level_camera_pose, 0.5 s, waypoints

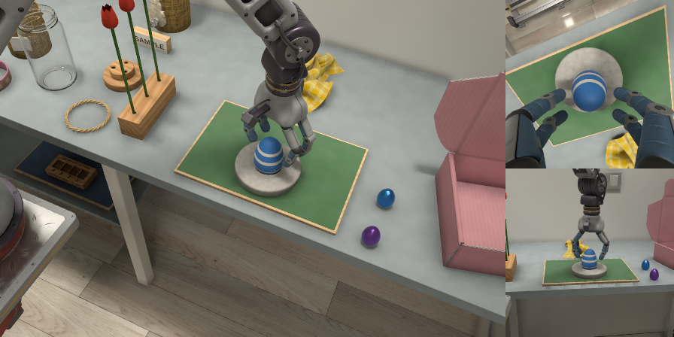R 75 690 621, 1 100 2, -73 -1 69, 69, tips 18 -42 145, 18 43 145, -18 43 145, -18 -43 145. Base. Camera 767, 3 78 63, 100 -4 0
R519672405501600502427499569069t500500500i500500500m500500500r500500500 B500500500

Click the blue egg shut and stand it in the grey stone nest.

R512650402501600502427499569069t500500501m500500501r500500501
